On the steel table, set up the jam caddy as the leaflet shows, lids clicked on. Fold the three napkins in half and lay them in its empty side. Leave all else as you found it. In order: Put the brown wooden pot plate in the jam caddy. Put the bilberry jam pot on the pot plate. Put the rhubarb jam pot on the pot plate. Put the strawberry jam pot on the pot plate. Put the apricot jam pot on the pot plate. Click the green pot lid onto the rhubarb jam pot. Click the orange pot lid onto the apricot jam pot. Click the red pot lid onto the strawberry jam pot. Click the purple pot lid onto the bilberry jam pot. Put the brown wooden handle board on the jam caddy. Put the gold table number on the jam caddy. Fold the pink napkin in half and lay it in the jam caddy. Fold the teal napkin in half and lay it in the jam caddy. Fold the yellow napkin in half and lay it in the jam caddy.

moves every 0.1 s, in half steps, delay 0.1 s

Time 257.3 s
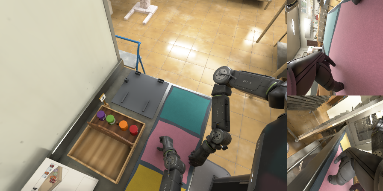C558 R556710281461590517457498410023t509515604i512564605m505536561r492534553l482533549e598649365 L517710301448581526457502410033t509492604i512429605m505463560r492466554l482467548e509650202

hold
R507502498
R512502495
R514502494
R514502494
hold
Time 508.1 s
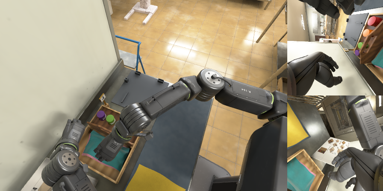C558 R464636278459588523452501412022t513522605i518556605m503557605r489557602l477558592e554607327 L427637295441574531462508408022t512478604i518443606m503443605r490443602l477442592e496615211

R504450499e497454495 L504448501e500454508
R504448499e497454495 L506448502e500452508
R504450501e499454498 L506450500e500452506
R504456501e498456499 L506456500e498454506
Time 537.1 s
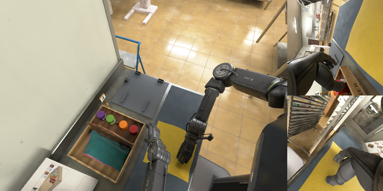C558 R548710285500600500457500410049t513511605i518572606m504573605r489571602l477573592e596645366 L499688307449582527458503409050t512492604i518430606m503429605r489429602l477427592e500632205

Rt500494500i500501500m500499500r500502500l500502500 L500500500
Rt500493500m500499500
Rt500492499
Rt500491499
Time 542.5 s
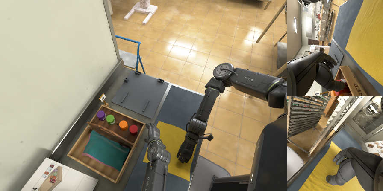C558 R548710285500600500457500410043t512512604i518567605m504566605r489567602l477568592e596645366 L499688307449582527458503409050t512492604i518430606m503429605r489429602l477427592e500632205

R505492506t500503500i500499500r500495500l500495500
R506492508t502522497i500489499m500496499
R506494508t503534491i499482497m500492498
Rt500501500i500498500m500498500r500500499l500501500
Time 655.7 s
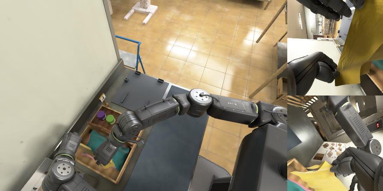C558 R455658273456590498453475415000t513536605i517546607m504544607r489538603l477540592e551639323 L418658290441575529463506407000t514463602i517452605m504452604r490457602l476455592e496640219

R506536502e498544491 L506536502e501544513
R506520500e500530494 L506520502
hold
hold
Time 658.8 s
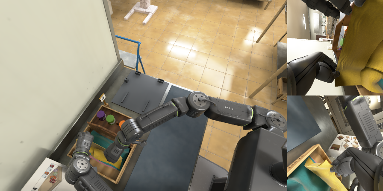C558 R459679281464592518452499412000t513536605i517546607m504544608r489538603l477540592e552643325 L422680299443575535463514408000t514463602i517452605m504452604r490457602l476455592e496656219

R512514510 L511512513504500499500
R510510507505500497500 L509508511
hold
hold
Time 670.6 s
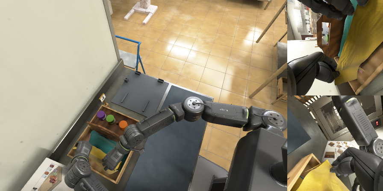C558 R454686269452587487454463419000t512535606i516545606m504544608r489538603l477540592e552657326 L417686288433573517463488408000t514463602i517452605m504452604r490457602l476455592e495655216

hold
hold
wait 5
R506502502502500501500 L504500501
R506506502502500499500 L504504501
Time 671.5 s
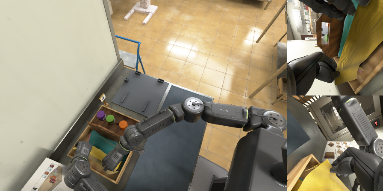C558 R454687269452587486455462420000t512535606i516545606m504544608r489538603l477540592e552657326 L417686288433573517463487408000t514463602i517452605m504452604r490457602l476455592e495655216

R507510504505500497500 L503508503
R508514507507500498500 L505510504
R511514512511500497500 L508510509504500499500
R514512517514500496500 L509508511507500498500
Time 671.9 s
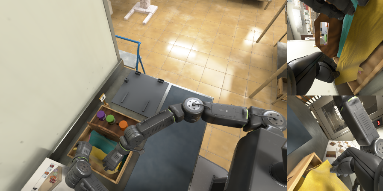C558 R454689270453588489454466418000t512535606i516545606m504544608r489538603l477540592e552657326 L417688288433573518463488408000t514463602i517452605m504452604r490457602l476455592e495656216

R515508519516500494500 L511508513509500496500
R515508519519500493500 L510508515509500496500
R513508518519500493500 L511508518509500496500
R513508518519500493500 L511508518510500495500e503508511
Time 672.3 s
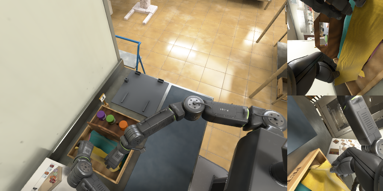C558 R456691273456590498453476415000t512535606i516545606m504544608r489538603l477540592e552655327 L418690290435573521462494408000t514463602i517452605m504452604r490457602l476455592e496658216

R514508517518502495500 L511510518510500495500e503508511
R514510517518502495500 L512510516507500496500e501508513
R514510517518502495500 L512510516507500496500e501508513
R514510517518500495500 L512510516507500496500e503512511
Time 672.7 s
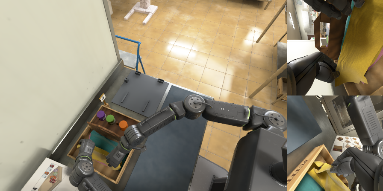C558 R457693277459591508452486413000t512535605i516545606m504544608r489538603l477540592e552652327 L420692293437574525462499407000t514463602i517452605m504452604r490457602l476455592e496659217

R513510514518500495500 L510510515507500496500
R513510514518500495500 L510510515507500496500
R513512514518500495500 L510512515507500496500
R513512514518500495500e498502491 L511512513507498496500
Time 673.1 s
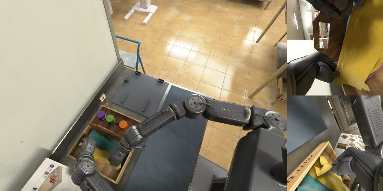C558 R459695279462591517452496412000t512535605i516545606m504544608r489538603l477540592e552650326 L421694296440574528462504408000t514463602i517452605m504452604r490457602l476455592e496661218

R513512514518500495500e496510491 L511512513
R511512513518500495500 L511512513505500497500
R511512513518500495500 L511512513505500497500
R511512512518500495500 L509512513507500498500
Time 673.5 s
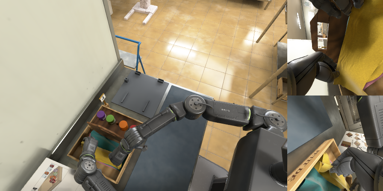C558 R460697282465590527452507413000t512535605i516545606m504544608r489538603l477540592e551651325 L422697298441575530463508408000t514463602i517452605m504452604r490457602l476455592e496663219

R511512512518500497500 L509510513
R510510509516500496500 L507508510504500499500
R508508507511500497500e498512491 L508508509
R509504505507500498500e496516493 L507506506502500499500
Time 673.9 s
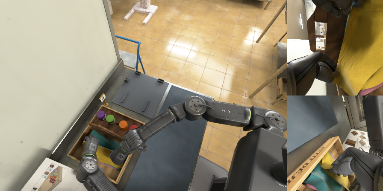C558 R461699284466588534452516413000t512535605i516545606m504544608r489538603l477540592e551651323 L422699299442574532463511408000t514463602i517452605m504452604r490457602l476455592e497665220

R507502504504500499500
hold
hold
hold
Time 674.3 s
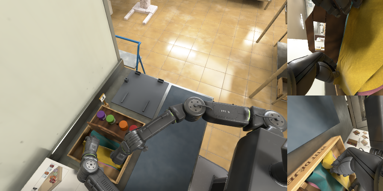C558 R461700284467587536453518414000t512535605i516545606m504544608r489538603l477540592e551652323 L423699300442575533463512408000t514463602i517452605m504452604r490457602l476455592e497665220

hold
R504492499498500499500 L504490501
R504484499496500501500 L504482501
R504474499491500502500 L504472499499500502500
R504466499489500503500 L504466499498500501500
R503458497487502502500 L504460499
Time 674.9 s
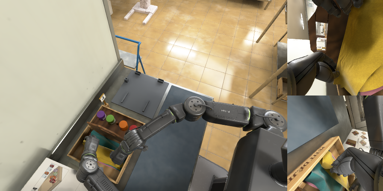C558 R461697284467588533453515413000t512535605i516545606m504544608r489538603l477540592e551651325 L423697299442574533463511408000t514463602i517452605m504452604r490457602l476455592e496664219

R503454497484502504500 L502456499498500501500
R503452497484500504500 L502456499
R503452497484500504500 L502456499498500501500
R501454496484500504500 L502454499
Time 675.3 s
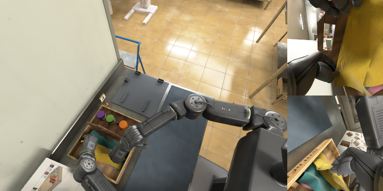C558 R461690283465590526452506412000t512535605i516545606m504544608r489538603l477540592e552649327 L422690299442575532462510408000t514463602i517452605m504452604r490457602l476455592e496660219

R500454494484500504500 L501454496497500503500
R498454491482500503500 L500454492494500505500e499470504
R498456487482500505500 L497456489493500504500e500466508
R496458484482500505500 L496458486490500505500
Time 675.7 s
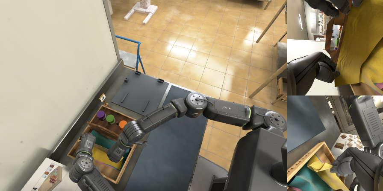C558 R460683281463591517452497412000t512535605i516545606m504544608r489538603l477540592e552648327 L422683298440574530462507408000t514463602i517452605m504452604r490457602l476455592e496656219

R495460482483500508500e498488493 L495460482488498505500
R493460479483500508500e500482492 L493460481488498505500
R494460477483502508500 L493460479488500505500
R494462477481502507500 L493460479488500505500
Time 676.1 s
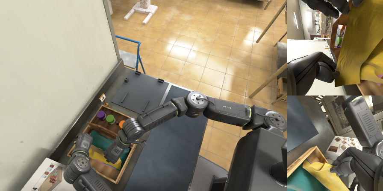C558 R458676278460591508452487413000t512535606i516545606m504544608r489538603l477540592e552646327 L420677295438575525463500407000t514463602i517452605m504452604r490457602l476455592e496651219

R494462477481500507500e499492489 L493460479488500507500
R492464477481500507500e496490484 L492462477487500509500
R493466475483500508500 L491464474487500509500
R491468473481500509500 L489468472485500510500
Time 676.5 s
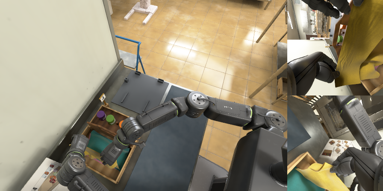C558 R456671274457590500453477415000t512535606i516545606m504544608r489538603l477540592e552644325 L418671291436574521462494408000t514463602i517452605m504452604r490457602l476455592e496647220

R491472473481500509500 L490472470482500511500
R490478470479500508500 L489478468482500513500
R489484468481500509500e495508476 L487484465482500513500
R490490468483500510500e492508477 L489492468482500511500
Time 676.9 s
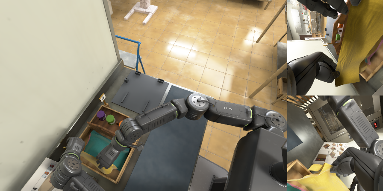C558 R453666269452587489454464418000t512535606i516544606m504544608r489538603l477540592e551645322 L415666285431571514463481409000t514463602i517452605m504452604r490457602l476455592e496643220

R491494473485500508500 L490496470485500510500
R496498478488500507500 L494498477490500507500
R498498485490500505500 L496500484492500506500
R501500490
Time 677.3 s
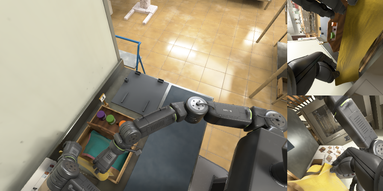C558 R451665264449584482456456422000t512535606i516544606m504544608r489538603l477540592e550647319 L413666280428569508464472411000t514463602i517452605m504452604r490457602l476455592e496642219

R504498495 L503498497
L504498499
hold
hold
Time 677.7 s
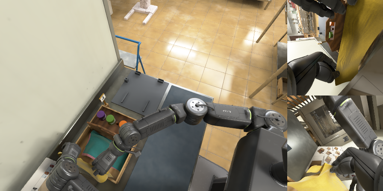C558 R450665263448583480457454423000t512535606i516544606m504544608r489538603l477540592e550647319 L412666279427568507464471411000t514463602i517452605m504452604r490457602l476455592e496642219

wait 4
R506502502 L506502502
R506506502 L506506502
R508512502 L506512502
R508518502 L505518504
R507522504 L505520504
